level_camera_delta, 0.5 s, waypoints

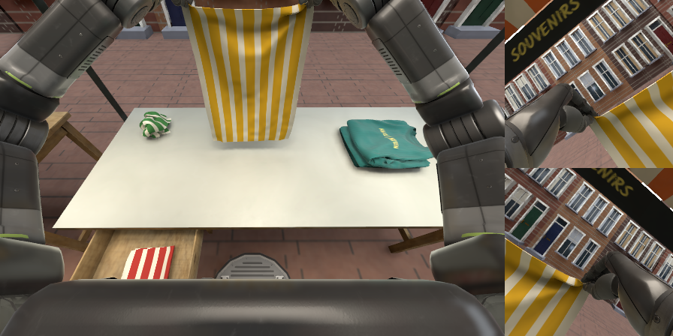R 146 96 602, -11 64 76, -9 -77 63, 0, tips 13 43 124, 22 50 126, 2 50 127, -13 47 122, -28 49 109. L -170 94 599, 10 64 76, -8 77 -63, 0, tips 11 -43 123, 21 -47 124, 2 -48 126, -13 -47 122, -27 -49 109. Base. Head 0 54. Camera 1446, 0 81 59, 100 0 0

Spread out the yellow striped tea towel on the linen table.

R499506513499500500500t507530485i497480491m503488494r500500500l500500500 L500507512499500500500t508471485i497516492m503511494l500500500 B581503506 E499500
